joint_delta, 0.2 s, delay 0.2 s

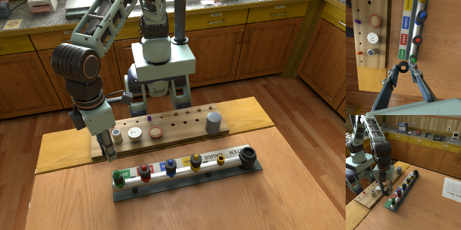R joints 7 38 -28 76 17 71 -147, 552 -235 167, -1 0 -100, 93 38 -1, 33. Torso joints 351. Base. Camera 976 -139 694, -69 15 -71, 23 97 -2

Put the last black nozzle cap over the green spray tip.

R519556540408499525441491 B500500500
